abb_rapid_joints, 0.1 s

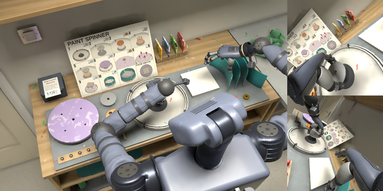R joints 69 75 -68 97 119 -52 -45, 541 -322 178, 15 20 -97, 57 78 25, 96, tips 15 -12 123, 24 105 124, 6 106 125, -10 40 66, -21 39 60. L joints 59 12 -68 102 25 -101 71, 528 -22 90, -1 2 -100, -100 -4 1, 69, tips 15 -6 125, 24 -89 125, 6 -91 125, -10 -42 56, -22 -42 51. Torso joints 677. Base. Camera -208 246 1199, 56 -15 -82, -30 -95 -3
T_ROB_R: MoveAbsJ [69.4,75.4,-67.9,96.7,118.5,-51.6,-44.9], vmax, fine, tool0;
T_ROB_R: g_MoveTo 96.0;
T_ROB_R: Set_thumb [15.1,-12.3,123.0];
T_ROB_R: Set_index [23.9,105.4,124.3];
T_ROB_R: Set_middle [5.9,106.3,125.3];
T_ROB_R: Set_ring [-10.2,40.1,66.2];
T_ROB_R: Set_little [-21.1,38.6,60.0];
T_ROB_L: MoveAbsJ [58.9,11.6,-68.0,101.9,24.8,-101.2,71.3], vmax, fine, tool0;
T_ROB_L: g_MoveTo 68.7;
T_ROB_L: Set_thumb [15.3,-6.4,124.7];
T_ROB_L: Set_index [24.1,-89.2,125.4];
T_ROB_L: Set_middle [5.9,-91.1,125.0];
T_ROB_L: Set_ring [-9.7,-42.1,55.9];
T_ROB_L: Set_little [-22.1,-42.2,50.8];
Set_torso [677.3];
Set_base [0.0,0.0,0.0];

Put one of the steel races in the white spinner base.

T_ROB_R: Set_thumb [14.9,-12.0,123.1];
T_ROB_R: Set_index [23.5,105.5,124.3];
T_ROB_R: Set_middle [5.5,106.3,125.3];
T_ROB_R: Set_ring [-10.4,40.6,66.3];
T_ROB_R: Set_little [-20.8,38.6,60.0];
T_ROB_L: MoveAbsJ [58.7,11.7,-68.3,102.1,24.2,-100.9,71.6], vmax, fine, tool0;
T_ROB_L: g_MoveTo 53.9;
T_ROB_L: Set_thumb [16.3,-23.5,124.1];
T_ROB_L: Set_index [23.1,-81.0,125.5];
T_ROB_L: Set_middle [6.2,-82.1,124.2];
T_ROB_L: Set_ring [-9.8,-42.3,55.8];
T_ROB_L: Set_little [-21.9,-42.2,50.7];
